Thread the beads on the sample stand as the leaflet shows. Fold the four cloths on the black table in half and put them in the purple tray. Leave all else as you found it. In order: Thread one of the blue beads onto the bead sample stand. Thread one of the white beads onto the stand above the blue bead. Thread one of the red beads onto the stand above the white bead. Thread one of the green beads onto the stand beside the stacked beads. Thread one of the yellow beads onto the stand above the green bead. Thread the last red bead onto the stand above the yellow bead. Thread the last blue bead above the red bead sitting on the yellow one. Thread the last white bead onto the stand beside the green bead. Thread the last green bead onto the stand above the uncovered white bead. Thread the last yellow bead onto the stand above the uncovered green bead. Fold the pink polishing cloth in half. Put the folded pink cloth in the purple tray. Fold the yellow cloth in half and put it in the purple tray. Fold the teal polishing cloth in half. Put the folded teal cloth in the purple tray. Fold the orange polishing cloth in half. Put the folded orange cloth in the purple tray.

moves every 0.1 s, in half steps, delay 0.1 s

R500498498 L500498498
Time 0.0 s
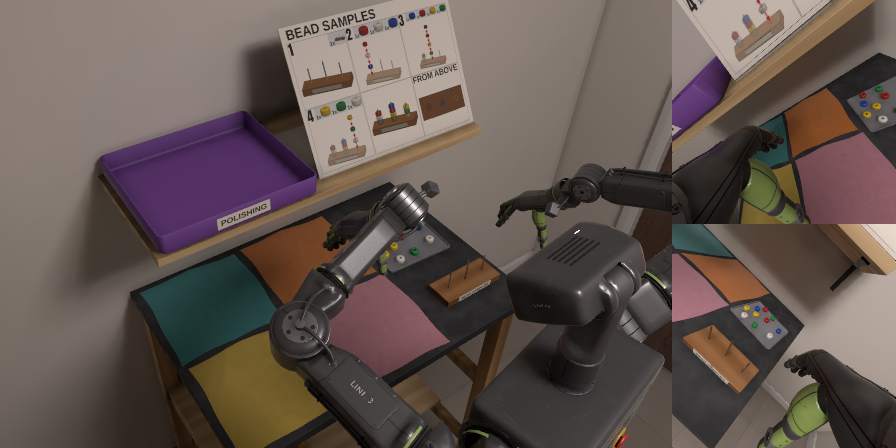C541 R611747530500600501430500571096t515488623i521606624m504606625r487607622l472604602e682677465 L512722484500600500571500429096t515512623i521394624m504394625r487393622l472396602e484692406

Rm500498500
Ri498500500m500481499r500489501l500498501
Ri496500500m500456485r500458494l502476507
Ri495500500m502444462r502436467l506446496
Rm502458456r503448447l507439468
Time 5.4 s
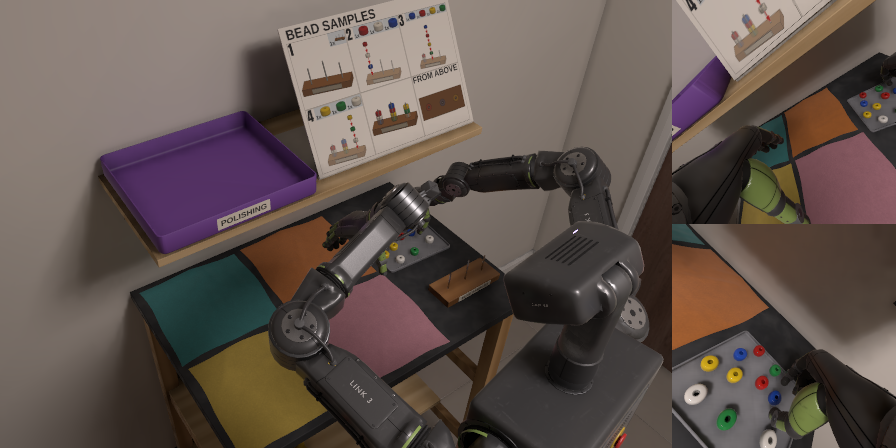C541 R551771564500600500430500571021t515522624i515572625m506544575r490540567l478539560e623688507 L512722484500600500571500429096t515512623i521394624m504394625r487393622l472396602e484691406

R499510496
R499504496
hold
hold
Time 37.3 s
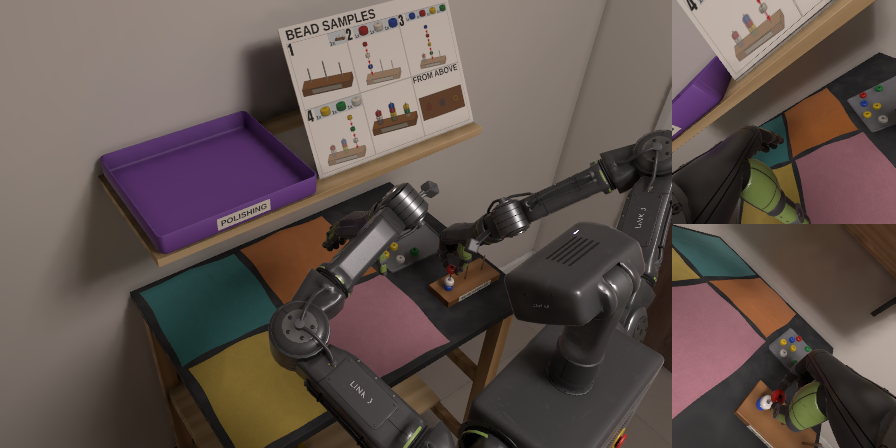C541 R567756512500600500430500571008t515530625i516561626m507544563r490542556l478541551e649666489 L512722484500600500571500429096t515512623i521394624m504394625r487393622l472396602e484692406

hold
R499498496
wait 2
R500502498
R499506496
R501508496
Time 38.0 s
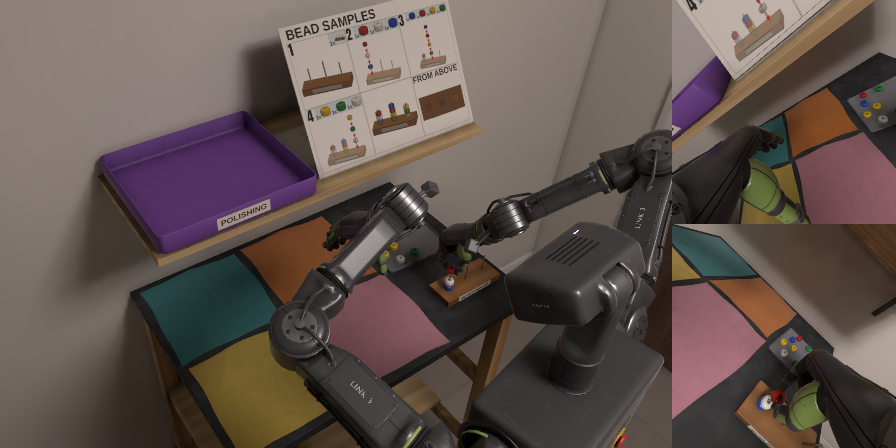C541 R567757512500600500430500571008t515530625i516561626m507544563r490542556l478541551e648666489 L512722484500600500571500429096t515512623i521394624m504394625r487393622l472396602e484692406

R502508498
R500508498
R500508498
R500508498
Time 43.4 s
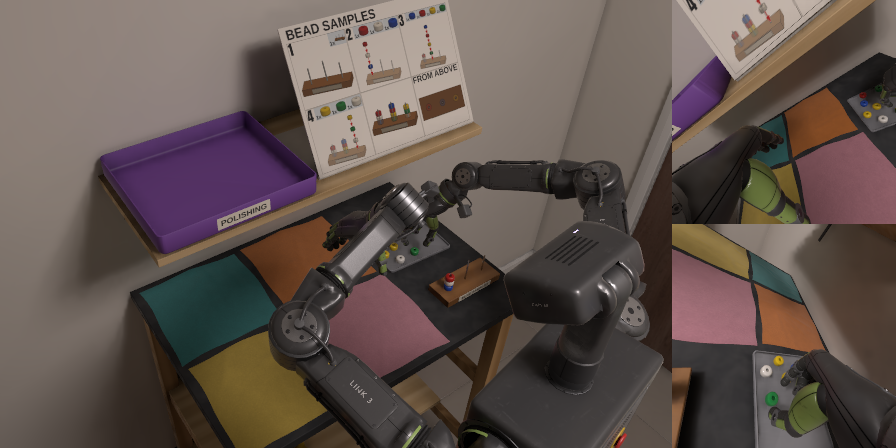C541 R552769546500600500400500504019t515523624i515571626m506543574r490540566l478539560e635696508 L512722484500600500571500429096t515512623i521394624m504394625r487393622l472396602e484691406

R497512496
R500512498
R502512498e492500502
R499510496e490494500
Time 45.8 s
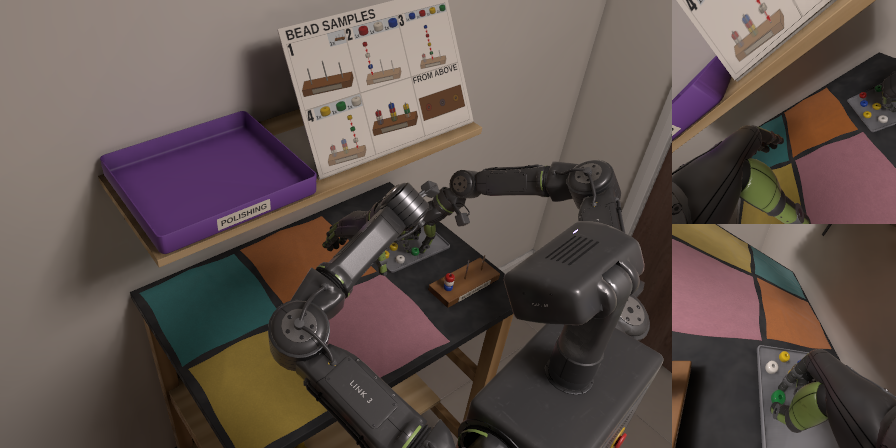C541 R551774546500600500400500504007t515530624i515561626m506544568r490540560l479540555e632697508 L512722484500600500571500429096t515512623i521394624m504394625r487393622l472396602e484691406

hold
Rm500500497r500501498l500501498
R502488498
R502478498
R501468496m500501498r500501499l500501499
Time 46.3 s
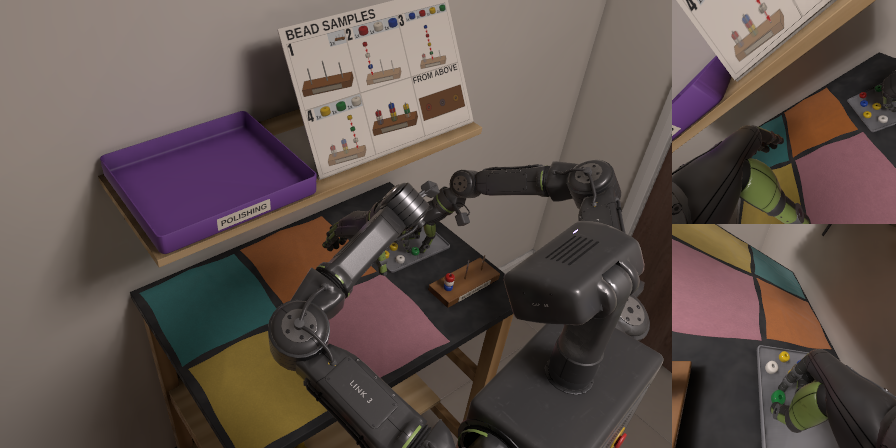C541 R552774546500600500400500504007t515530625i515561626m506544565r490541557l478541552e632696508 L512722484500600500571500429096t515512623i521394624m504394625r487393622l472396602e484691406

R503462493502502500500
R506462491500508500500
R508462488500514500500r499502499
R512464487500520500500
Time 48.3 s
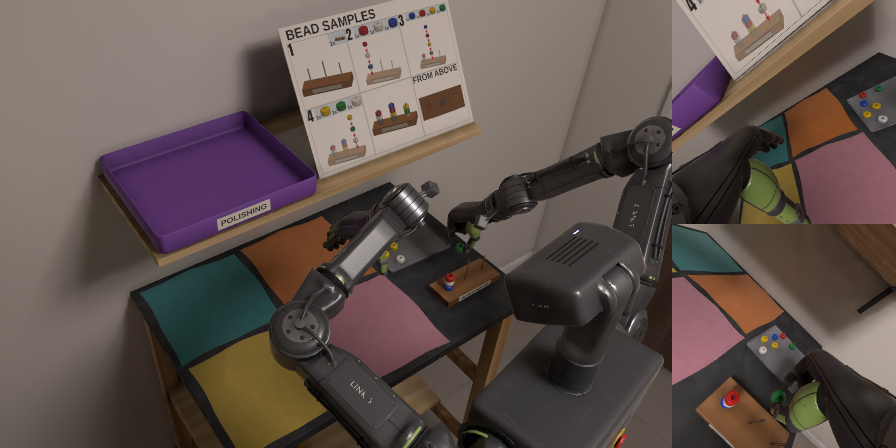C541 R576752524500600500430500571008t515530625i515560626m506545563r490543556l478542551e646655480 L512722484500600500571500429096t515512623i521394624m504394625r487393622l472396602e484691406

R516504478e536518499
R506500489
hold
hold
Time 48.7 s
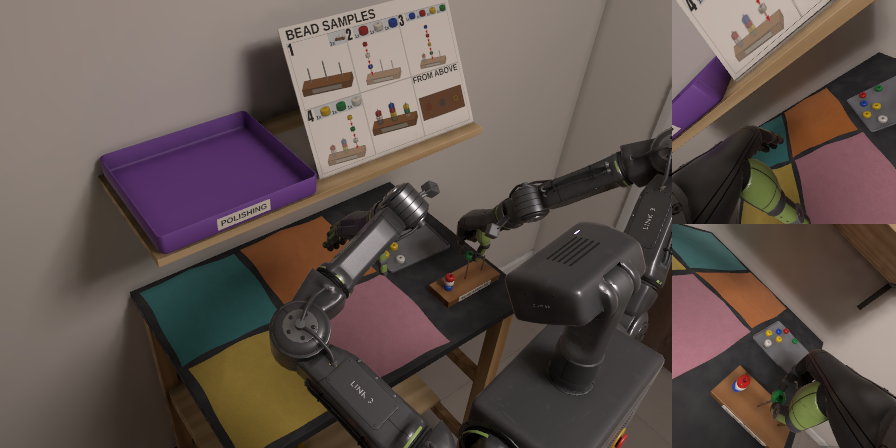C541 R579753520500600500430500571008t515530625i515560626m506545563r490543556l478542551e651658479 L512722484500600500571500429096t515512623i521394624m504394625r487393622l472396602e484692406

hold
hold
R502502498e510512508
R501506496e519522513
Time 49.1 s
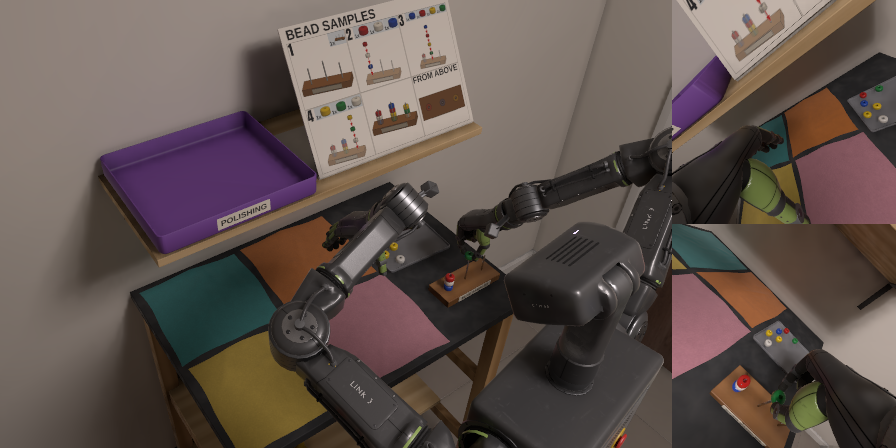C541 R579753520500600500430500571008t515530625i515560626m506545563r490543556l478542551e651658479 L512722484500600500571500429096t515512623i521394624m504394625r487393622l472396602e484692406

R501508496e519524513
R500508498e517524513
R500506498
R500508498
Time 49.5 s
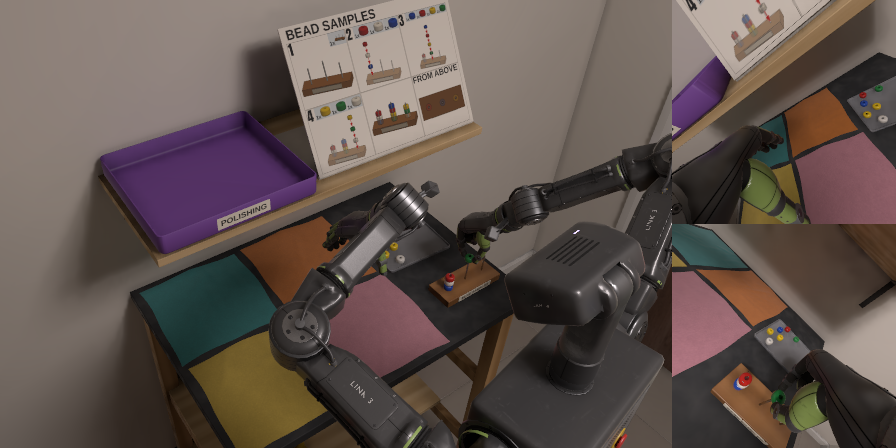C541 R579755520500600500429500571008t515530625i515560626m506545563r490543556l478542551e655663482 L512722484500600500571500429096t515512623i521394624m504394625r487393622l472396602e484692406

R499510496
R500512498t502513496i502489496
R502514498
R502514498
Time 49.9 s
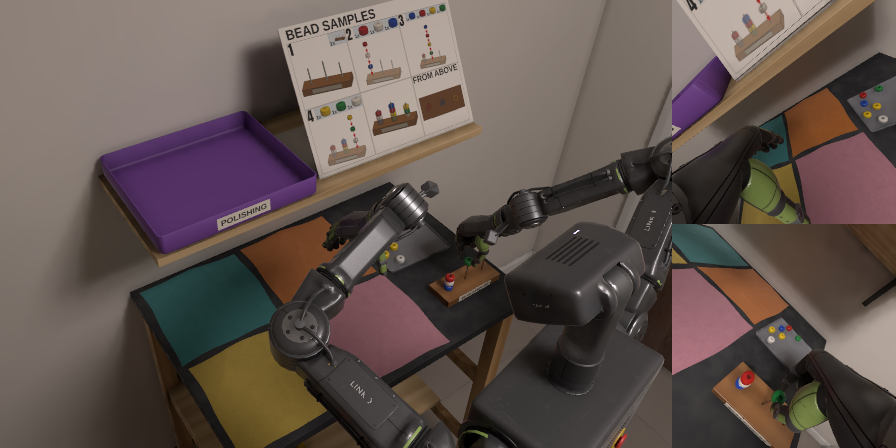C541 R579758520500600500429500571008t516530624i516560625m506545563r490543556l478542551e656667485 L512722484500600500571500429096t515512623i521394624m504394625r487393622l472396602e484692406

R500514498
R500512498
R500510498t501511497
R499510496
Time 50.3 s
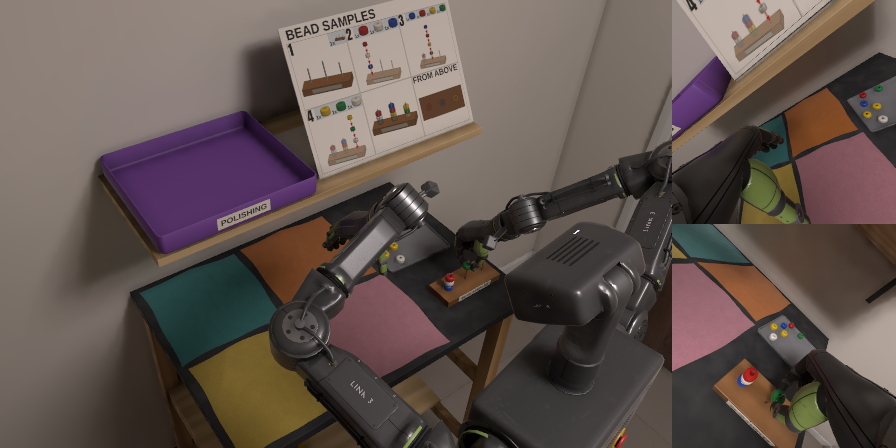C541 R579761520500600500429500571008t516530624i516561625m506545563r490543556l478542551e657670487 L512722484500600500571500429096t515512623i521394624m504394625r487393622l472396602e484692406

R499506496
R500502498
hold
hold
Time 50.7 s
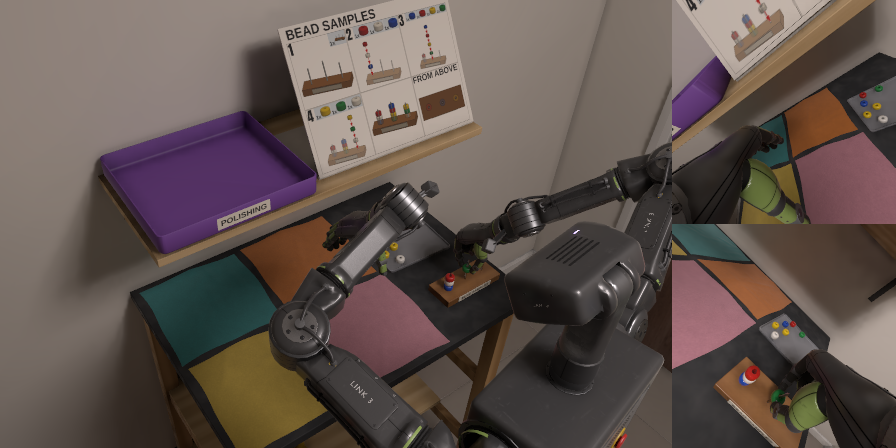C541 R579763520500600500429500571008t516530624i516561625m506545563r490543556l478542551e657672488 L512722484500600500571500429096t515512623i521394624m504394625r487393622l472396602e484692406

hold
Rt500506499i501494499
Rt500499500i500499500
Rt500498500i500502500
Rt500496500i499504500
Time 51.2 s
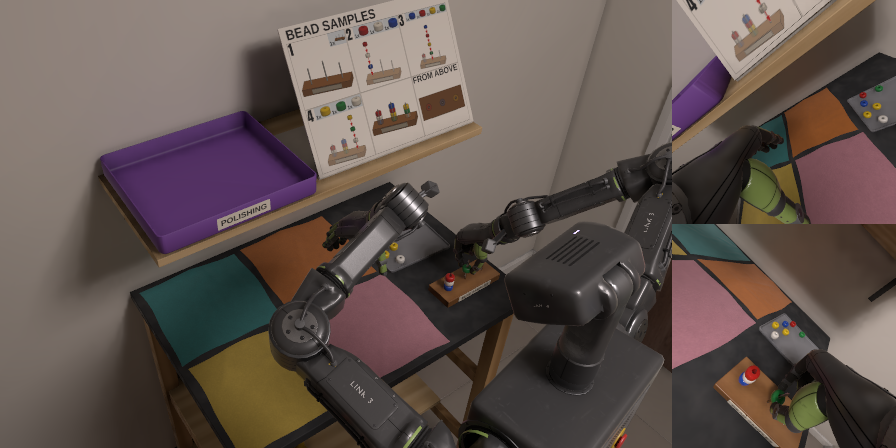C541 R579763520500600500430500571010t516528625i516562626m506545563r490543556l478542551e657672488 L512722484500600500571500429096t515512623i521394624m504394625r487393622l472396602e484692406

Rt500494500i500509500m500500502r500499502l500499501
Rm500497504r501496504l501498504
Rt499498500i500505500m500499507r500499505l500499503
Rm500500506r500499503l501498505
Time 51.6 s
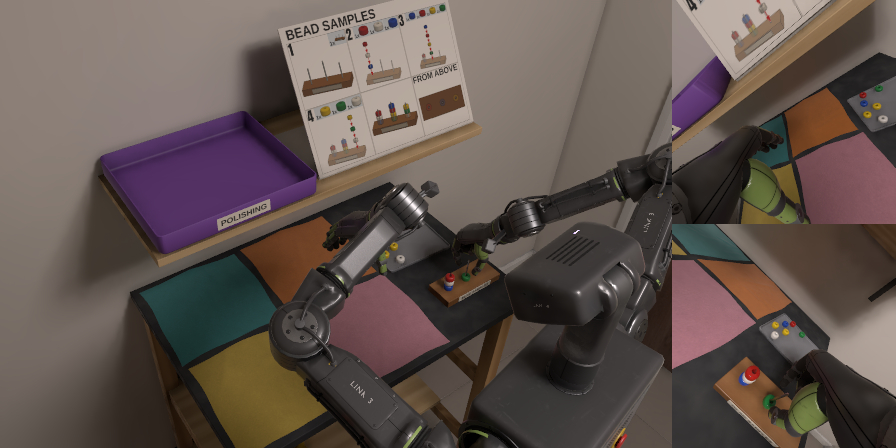C541 R579763520500600500430500571019t516523625i516570626m507543566r490541558l478541553e657672488 L512722484500600500571500429096t515512623i521394624m504394625r487393622l472396602e484692406

Rm500500506r500501505l500500503
Rm500500505l500500503
Rm500500502l500500502
Rm500501502r500500502
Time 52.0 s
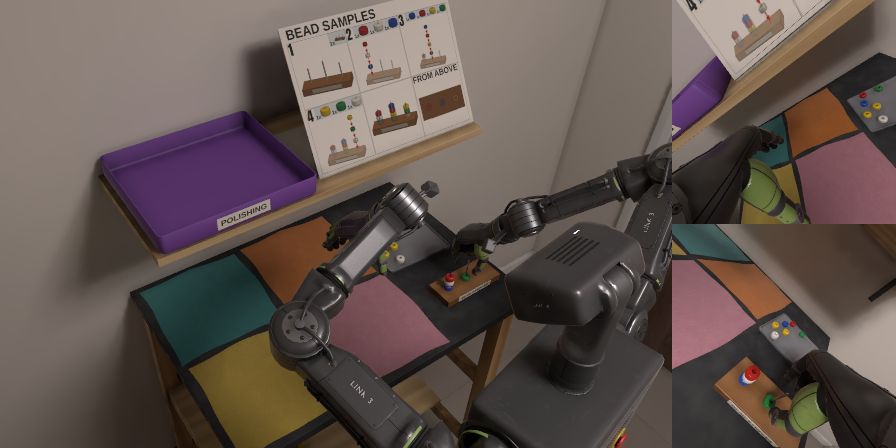C541 R579763520500600500430500571018t515523625i515571626m507543573r490541564l478540557e657672488 L512722484500600500571500429096t515512623i521394624m504394625r487393622l472396602e484692406

hold
Rl501500501
Rr500499501
hold
Rl500499501
R501490496
R501476496
R500462498
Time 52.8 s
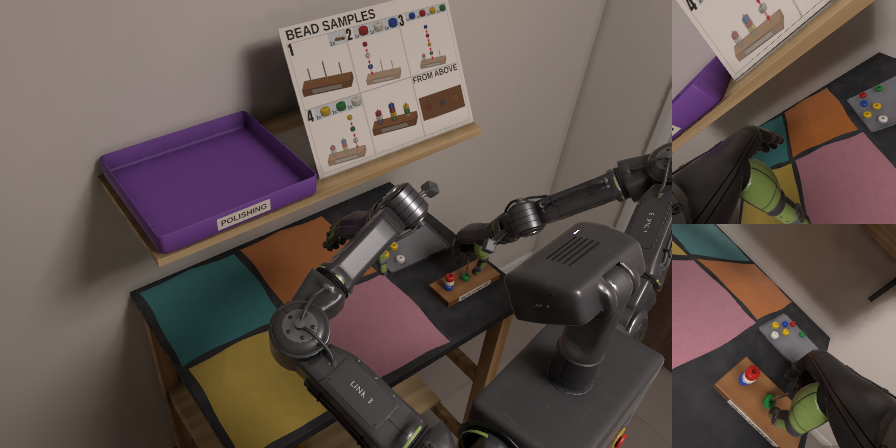C541 R579763520500600500430500571019t515523625i515571626m507544574r490540566l478539560e657671488 L512722484500600500571500429096t515512623i521394624m504394625r487393622l472396602e484692406

R500452498e481448467
R489456506500502500500e473452475
R473470518500504500500e468480502
R457486529500506500500e469510529
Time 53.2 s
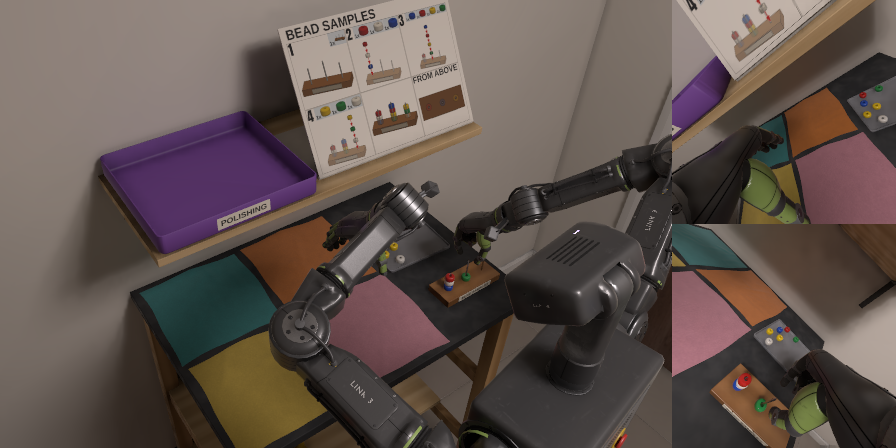C541 R578754521500600500430500571019t515523625i515571626m507544574r490540566l478539560e654662482 L512722484500600500571500429096t515512623i521394624m504394625r487393622l472396602e484692406

R445494542500508500500e457516539
R442498544500510500500e449518541
R445500540500510500500e453522538
R448506535500512502500e456528537
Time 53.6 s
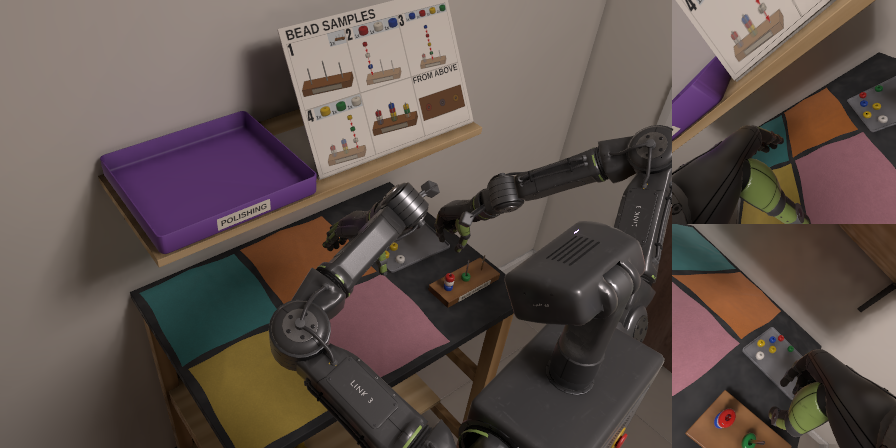C541 R567752530501600500434501575019t515523625i515571626m507544574r490540566l478539560e644664489 L512722484500600500571500429096t515512623i521394624m504394625r487393622l472396602e484691406

R450510534502512502500e454530536
R450516536502512500500e452530534
R450520536500512500500e447534533
R450526536500514502500e447536529
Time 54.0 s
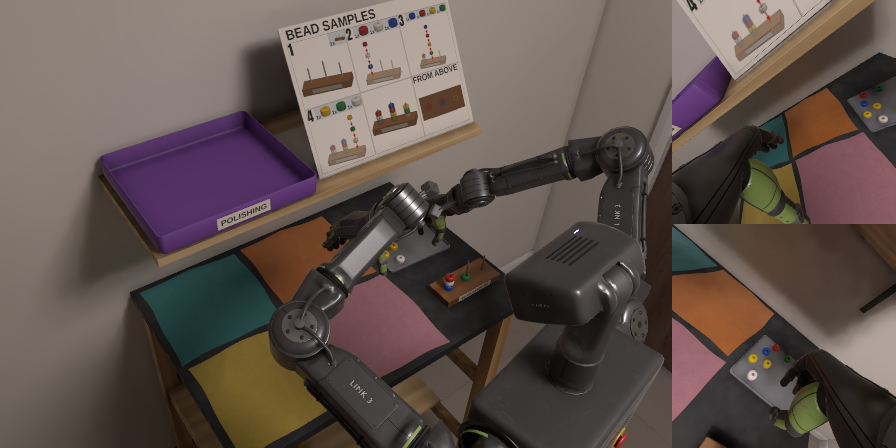C541 R555755538501600500441501581019t515523625i515571626m507544574r490540566l478539560e633670497 L512722484500600500571500429096t515512623i521394624m504394625r487393622l472396602e484691406

R452532534502516502500e444540527
R455534531502514500500
R457534531502514500500
R464530525502512502500
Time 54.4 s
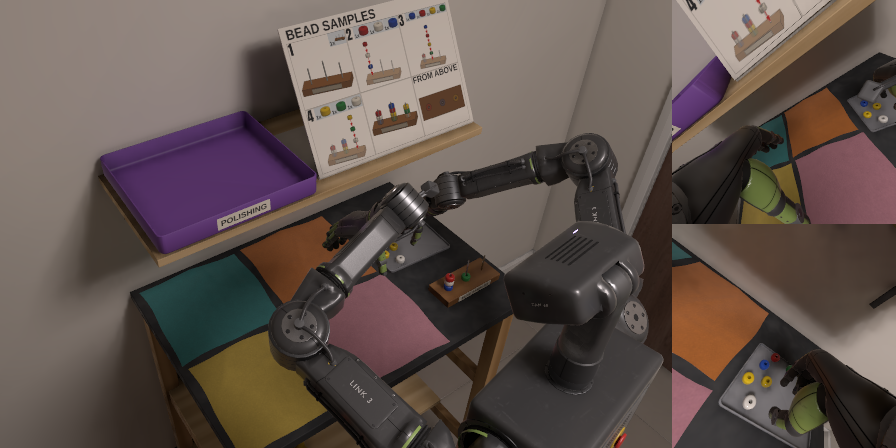C541 R545763546501600499450501587019t515523625i515571626m507544574r490540566l478539560e621678503 L512722484500600500571500429096t515512623i521394624m504394625r487393622l472396602e484691406

R474522515500508502500e469528510
R487510507500504502500e483520507
R496502503e495510503
R500496500502502500500
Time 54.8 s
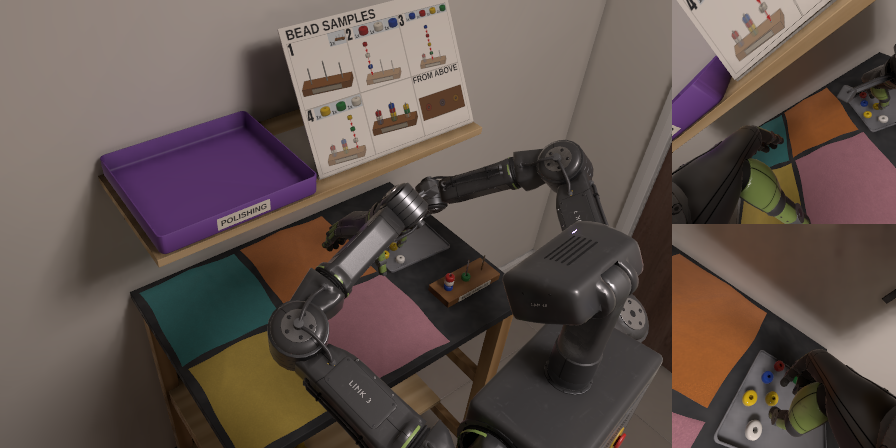C541 R539768551500600499456501590019t515523625i515571626m507544574r490540566l478539560e613682505 L512722484500600500571500429096t515512623i521394624m504394625r487393622l472396602e484691406

hold
hold
hold
R501502496
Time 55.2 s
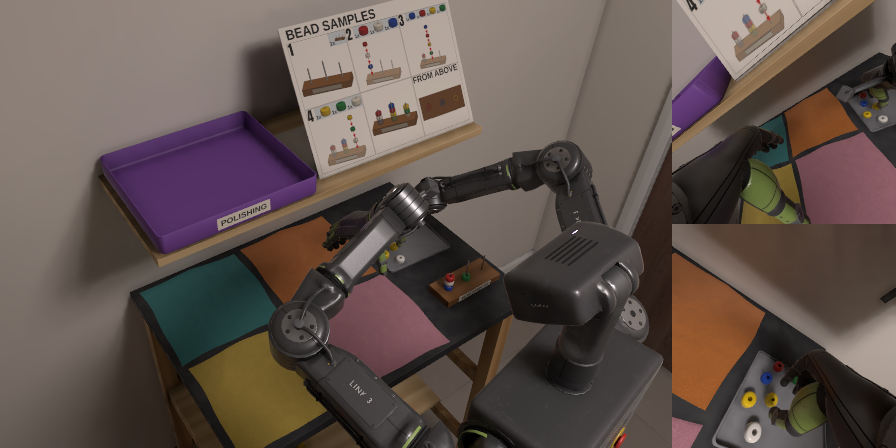C541 R538768551500600500457500590019t515523625i515571626m507544574r490540566l478539560e612683505 L512722484500600500571500429096t515512623i521394624m504394625r487393622l472396602e484691406

R501504496
R502508498
R502512498
R502514498
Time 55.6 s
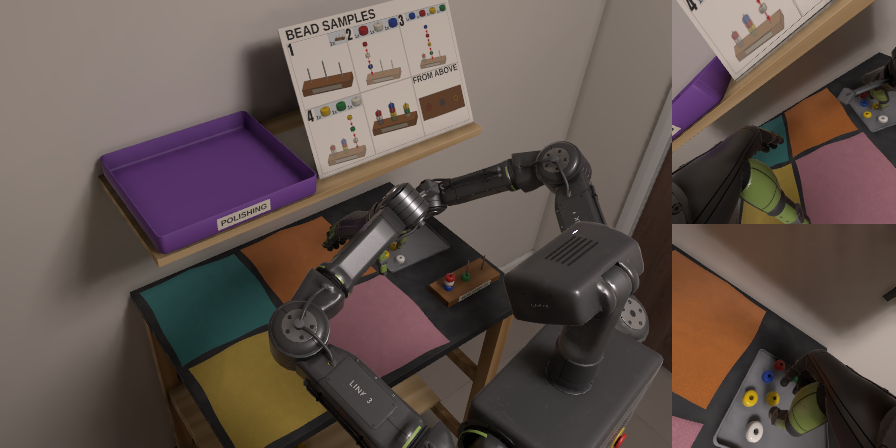C541 R539771551500600500457500590019t515523625i515571626m507544574r490540566l478539560e612684505 L512722484500600500571500429096t515512623i521394624m504394625r487393622l472396602e484691406

R500512498
R500510498
R499506496
R499504496
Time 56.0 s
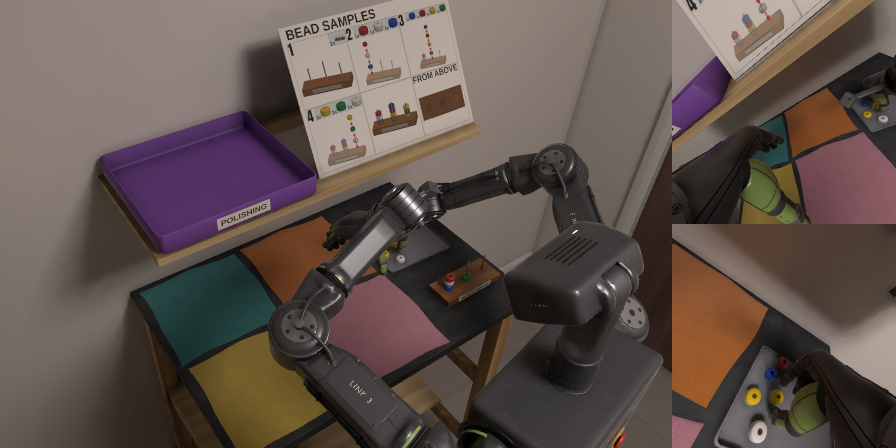C541 R539773551500600500457500590019t515523625i515571626m507544574r490540566l478539560e611685505 L512722484500600500571500429096t515512623i521394624m504394625r487393622l472396602e484691406

hold
R502500498
Rt500506500i500494500
hold
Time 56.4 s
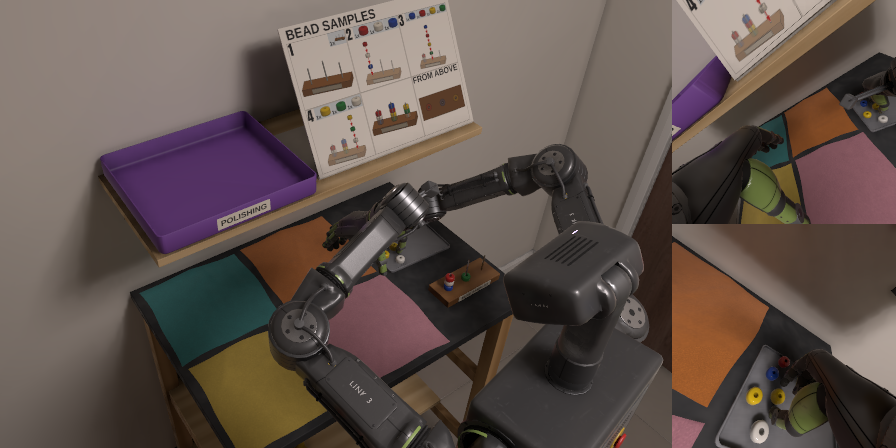C541 R539774551500600500457500590019t515523625i515571626m507544574r490540566l478539560e611685505 L512722484500600500571500429096t515512623i521394624m504394625r487393622l472396602e484691406

Ri500493500
Rt500505500i500493500
Rt500504500i500493500
Rt500501499i500497499
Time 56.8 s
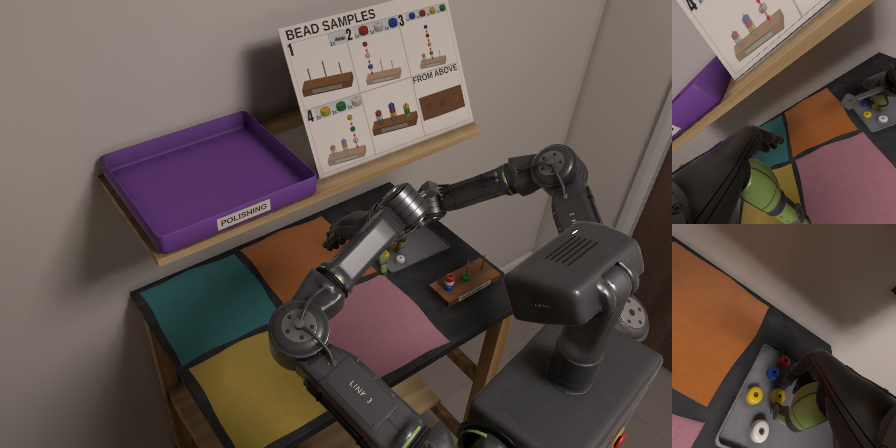C541 R539774551500600500457500590009t515529625i515563626m507544574r490540566l478539560e611685505 L512722484500600500571500429096t515512623i521394624m504394625r487393622l472396602e484691406

Rt500505498i501493497m500500499r500500499l501500499
Rt501510497i502490496m500500497r500500497l501500497
Rt501513496i502489496
Rm500500497r500500497l501500497
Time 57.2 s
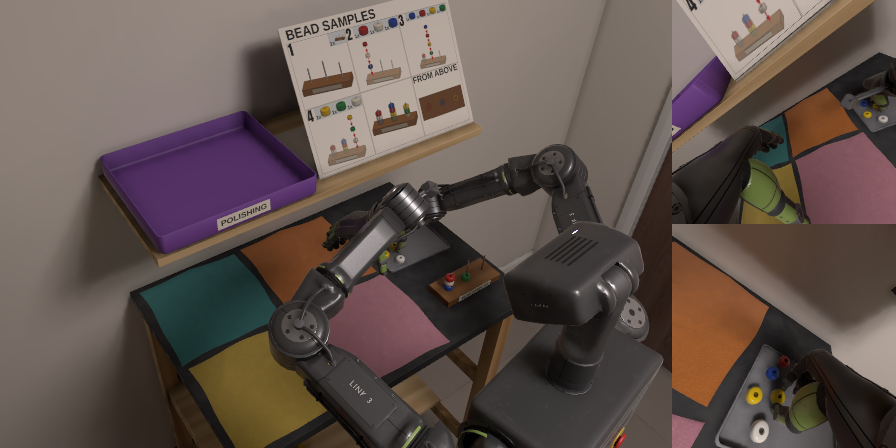C541 R539774551500600500457500590008t515529624i516561625m507544572r490540564l479539558e611685505 L512722484500600500571500429096t515512623i521394624m504394625r487393622l472396602e484691406

Ri501490497m500500497r500500497l501500497
Rm500500497
Rt502511497m500500497r500500497l500500498
Rm500500497r500500497l500500498
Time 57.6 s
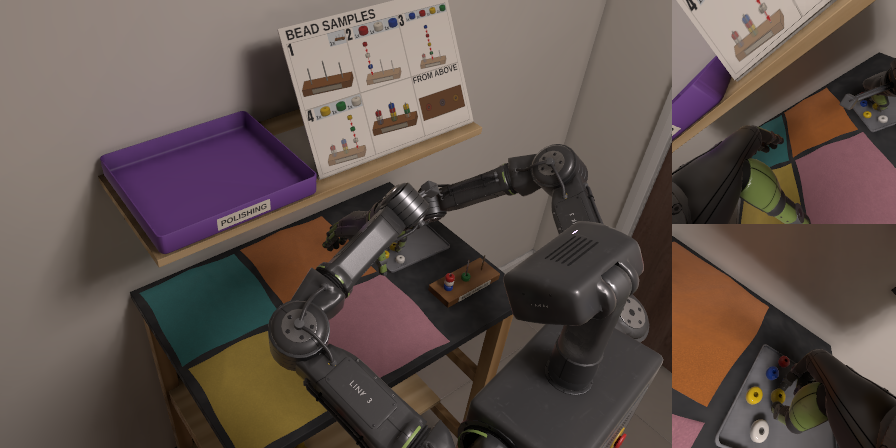C541 R539774551500600500457500590007t515530624i515562625m507544569r490540561l479539555e611685506 L512722484500600500571500429096t515512623i521394624m504394625r487393622l472396602e484691406

hold
R499494496m500500497r500501498l500501498
R499486496
R499478496m500500497
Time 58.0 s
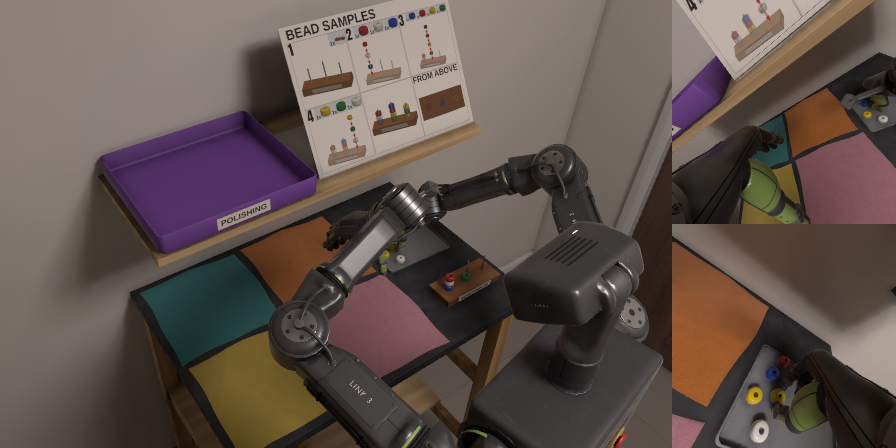C541 R539774551500600500457500590007t515530624i515562625m507544566r491540558l479540552e611685505 L512722484500600500571500429096t515512623i521394624m504394625r487393622l472396602e484691406

R501468496m500501498r499501499l500501499
R505462495500498500500
R512460489500494500500
R521460482500492500500r500501499l500501499
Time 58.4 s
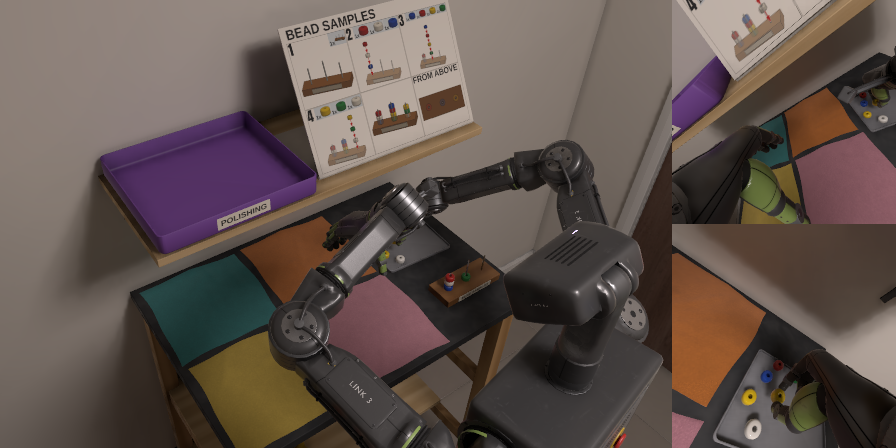C541 R539767550500600500456500590008t515530624i515562625m507545563r490541557l478541551e613682505 L512722484500600500571500429096t515512623i521394624m504394625r487393622l472396602e484691406

R528462476500490500500
R533464473500486500500
R540466467500482500500
R546468462500482500500
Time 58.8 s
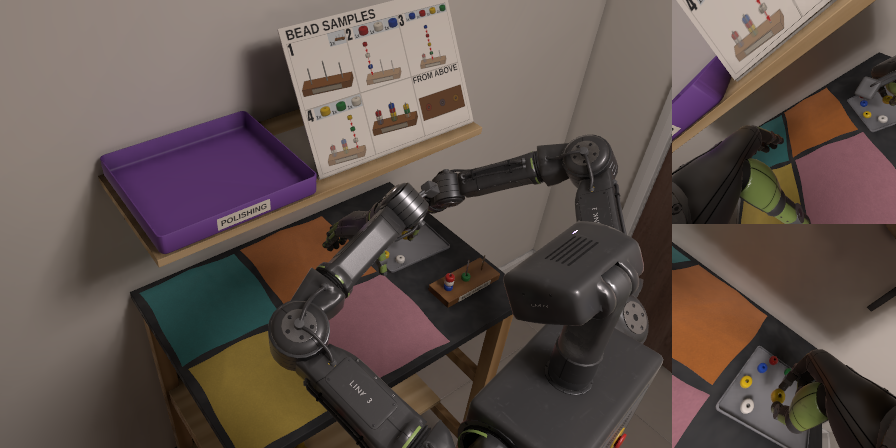C541 R546759545500600500448500585008t515530624i515562625m507545563r490542556l478542551e623678503 L512722484500600500571500429096t515512623i521394624m504394625r487393622l472396602e484691406

R549470460500482500500
R551474459500482500500
R553478457498484498500
R555482456498484498500
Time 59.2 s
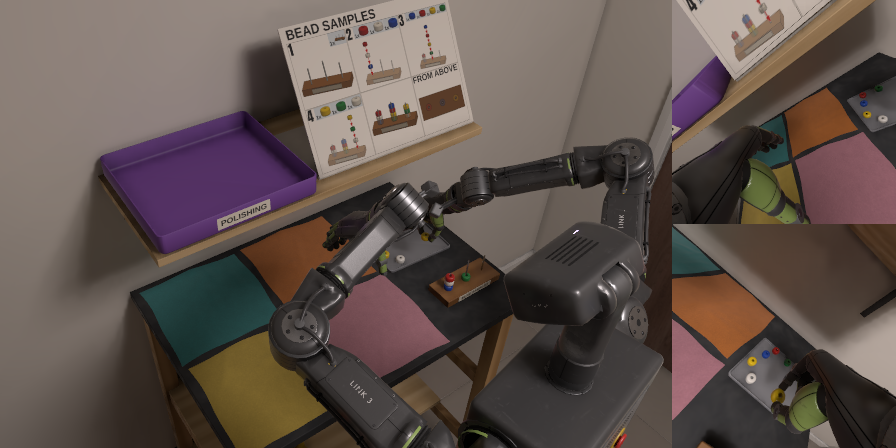C541 R557754537500600501437499577008t515530624i515562625m507545563r490542556l478542551e640678500 L512722484500600500571500429096t515512623i521394624m504394625r487393622l472396602e484692406

R553484457500486500500
R551488459500490500500
R547494462
R544498463
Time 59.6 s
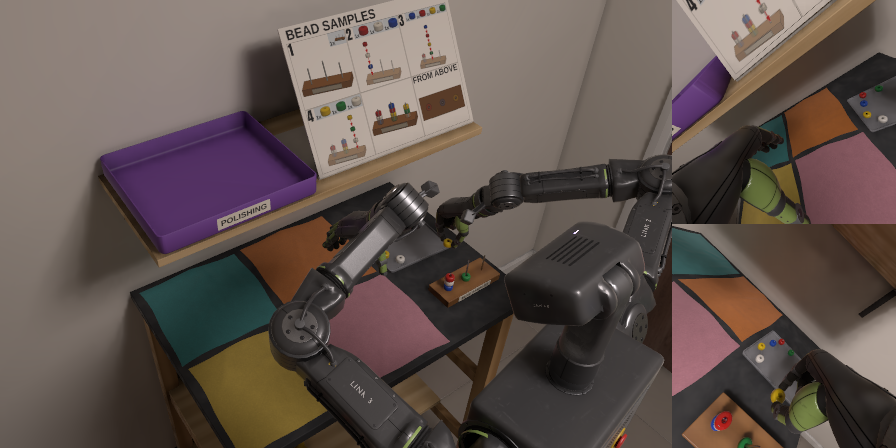C541 R569751528499600500430499571008t515530624i515562625m507545563r490542556l478542551e658684495 L512722484500600500571500429096t515512623i521394624m504394625r487393622l472396602e484692406

R540502466
R537506470
R528506476
R517504482500498498500
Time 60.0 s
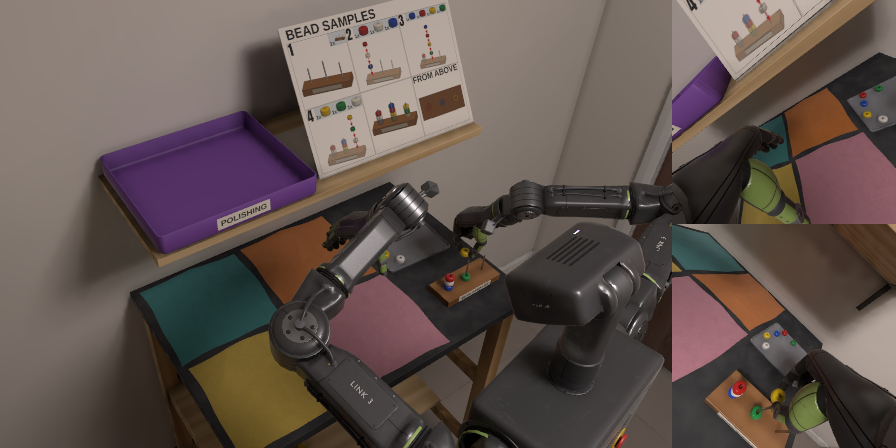C541 R577752522499600500430499572008t515530624i515562625m507545563r490542556l478542551e670698491 L512722484500600500571500429096t515512623i521394624m504394625r487393622l472396602e484692406

R508500490
hold
hold
hold
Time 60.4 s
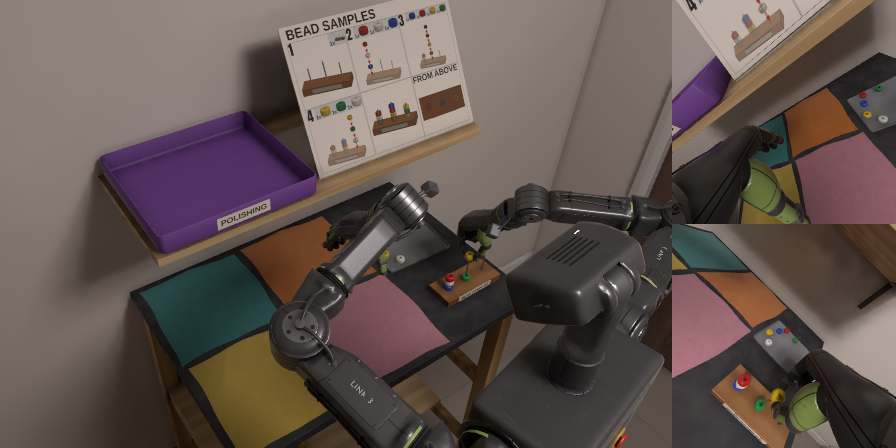C541 R579753520500600500430500571008t515530624i515562625m507545563r490542556l478542551e672708491 L512722484500600500571500429096t515512623i521394624m504394625r487393622l472396602e484692406

hold
R500502498
R502506498
R502508498
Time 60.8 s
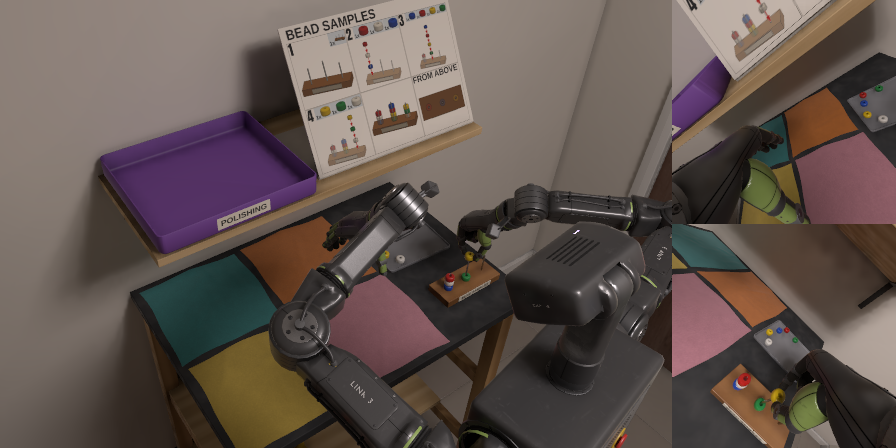C541 R579754520500600500430500571008t515530624i515562625m507545563r490542556l478542551e672708491 L512722484500600500571500429096t515512623i521394624m504394625r487393622l472396602e484692406

R500506498
R499508496
R499508496e500512500
R500510498e502510500
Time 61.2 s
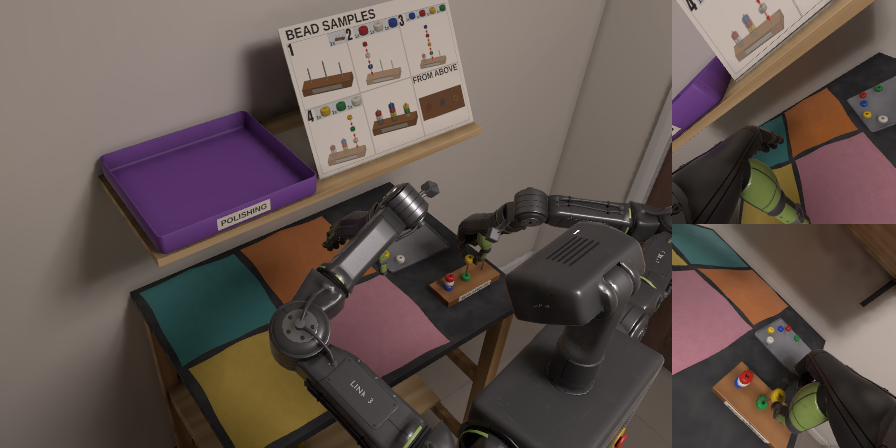C541 R580756520500600500430500571008t515530624i515562625m507545563r490542556l478542551e672713491 L512722484500600500571500429096t515512623i521394624m504394625r487393622l472396602e484692406

R500512498e502508500
R500512498
R500512498
R499514496
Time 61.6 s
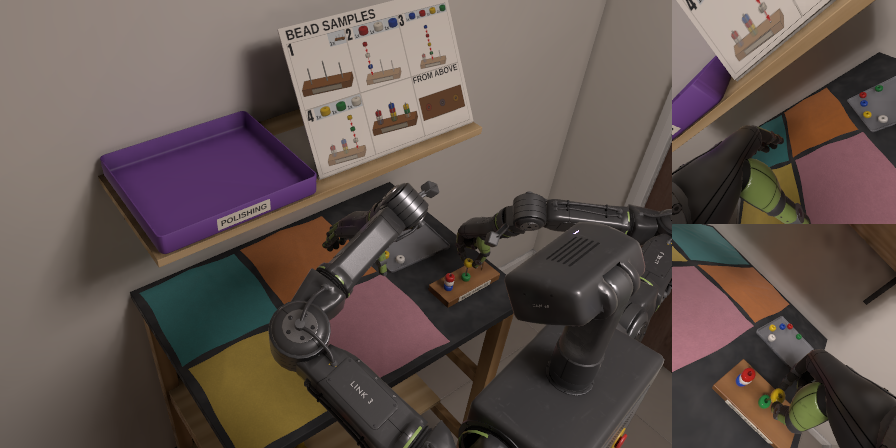C541 R580759520500600500430500571008t515530624i515562625m507545563r490542556l478542551e672714490 L512722484500600500571500429096t515512623i521394624m504394625r487393622l472396602e484692406

R499514496
R498512498
R500510498
R500504498
